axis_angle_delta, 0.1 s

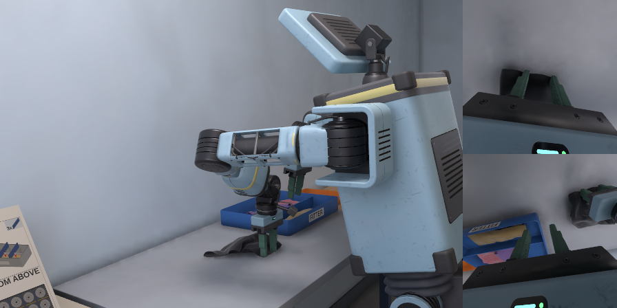R 382 -145 162, 19 0 -98, 0 100 0, 39. L 381 26 14, 0 -1 -100, 2 100 -1, 42. Base. Camera -451 1272 534, 60 -78 -14, -79 -60 -5

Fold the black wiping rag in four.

right position: 0.0 0.0 0.0
left position: 0.0 0.0 -0.3; rotation: -0.35 0.94 -0.04 0.3
base: 0.0 0.0 0.0
